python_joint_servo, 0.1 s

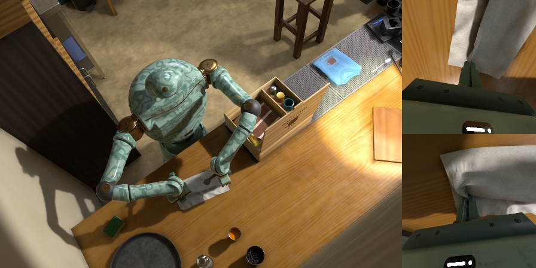R joints 114 55 -114 121 -119 88 -136, 448 -244 17, 0 1 -100, 8 100 1, 3. L joints 111 5 -108 84 -105 84 -50, 509 -35 28, 1 -5 -100, -97 23 -2, 2. Torso joints 217. Base. Camera 1007 -249 1650, -43 16 -89, 60 79 -15
right.servo_j([1.982, 0.966, -1.981, 2.111, -2.072, 1.529, -2.372])
right.gripper.move(0.003)
left.servo_j([1.934, 0.080, -1.889, 1.467, -1.828, 1.459, -0.877])
left.gripper.move(0.002)
torso.move(0.217)
base.move(0.000, 0.000, 0.000)

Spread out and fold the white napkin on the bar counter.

right.servo_j([1.987, 0.979, -1.976, 2.111, -2.061, 1.530, -2.378])
right.gripper.move(0.005)
left.servo_j([1.936, 0.079, -1.888, 1.468, -1.827, 1.461, -0.877])
left.gripper.move(0.000)
